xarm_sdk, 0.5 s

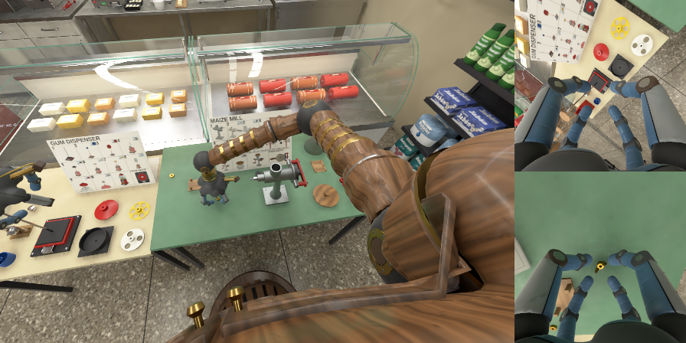R 587 13 35, 0 0 -100, -51 86 0, 48, tips 0 -34 179, 33 0 179, 0 34 179, -33 0 178. L 564 519 384, 37 21 -91, -35 -87 -34, 56, tips 0 38 179, 37 0 179, 0 -38 179, -37 0 179. Base. Camera 104 -21 900, 53 -19 -82, -34 -94 0
right.set_servo_cartesian([587.3, 13.0, 34.9, -179.8, -0.1, -149.7])
right.set_gripper_position(210)
right.move_thumb(0.0, -33.7, 179.0)
right.move_index(33.4, 0.5, 179.5)
right.move_middle(-0.1, 34.1, 179.1)
right.move_ring(-33.2, -0.1, 178.4)
left.set_servo_cartesian([564.4, 519.0, 384.5, -159.4, -14.5, -26.9])
left.set_gripper_position(243)
left.move_thumb(0.0, 37.9, 178.6)
left.move_index(37.5, 0.0, 178.9)
left.move_middle(0.0, -37.5, 179.0)
left.move_ring(-37.5, 0.0, 179.0)
base.move(0.0, 0.0, 0.0)

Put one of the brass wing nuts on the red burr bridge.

right.set_servo_cartesian([587.5, 13.1, 19.4, -179.7, 0.1, -149.6])
right.set_gripper_position(160)
right.move_thumb(0.0, -28.7, 179.0)
right.move_index(25.7, 0.4, 178.6)
right.move_middle(0.0, 27.6, 179.1)
right.move_ring(-29.2, -0.1, 179.4)
left.set_servo_cartesian([564.3, 518.8, 384.6, -159.4, -14.5, -27.0])
left.set_gripper_position(244)
left.move_thumb(0.0, 37.7, 178.6)
left.move_index(37.9, 0.0, 179.1)
left.move_middle(0.0, -37.9, 179.1)
left.move_ring(-37.9, 0.0, 179.1)
